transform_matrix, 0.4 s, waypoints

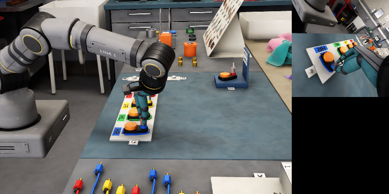R 475 -135 45, 0 0 -100, -37 93 0, 4, tips 13 25 105, 14 48 106, 5 37 62. Base. Camera 574 -1055 469, -9 93 -37, 100 8 -4
matrix: -0.928 -0.372 0.000 0.475 -0.372 0.928 0.001 -0.135 -0.001 0.001 -1.000 0.045; gripper: 0.004; thumb: 0.013 0.025 0.105; index: 0.014 0.048 0.106; middle: 0.005 0.037 0.062
base: 0.000 0.000 0.000

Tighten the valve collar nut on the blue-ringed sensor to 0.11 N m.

matrix: -0.972 -0.237 0.000 0.476 -0.237 0.972 0.001 -0.135 -0.001 0.000 -1.000 0.043; gripper: 0.000; thumb: 0.014 0.044 0.099; index: 0.016 0.032 0.098; middle: 0.005 0.037 0.058
